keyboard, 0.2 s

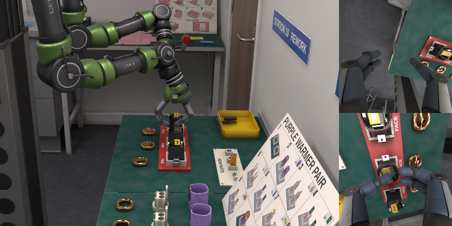R 15 624 1381, -15 99 -8, -99 -15 5, 13, tips 0 -16 129, 12 14 130, -12 14 130. L -6 554 1675, 4 100 -2, 21 -3 -98, 62, tips 0 40 146, 12 -39 147, -12 -38 147. Base. Camera 706, 1 39 92, 100 -1 0

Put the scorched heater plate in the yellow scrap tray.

R> d3 r14 s20 i2 e2 l1
